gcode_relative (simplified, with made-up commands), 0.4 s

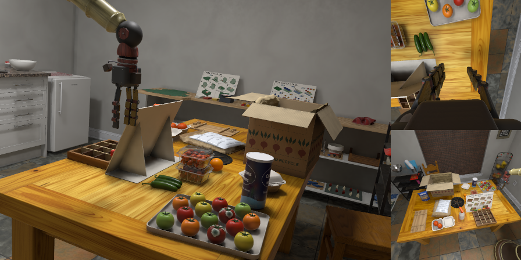R 560 -599 1049, -1 0 -100, -85 -53 0, 62. Base. Camera 135 -1674 1302, 54 81 -22, 84 -53 11

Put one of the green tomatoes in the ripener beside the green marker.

G91 G1 X-0.1 Y0.0 Z0.0
M100 (base) -35.8 -67.7 4.7
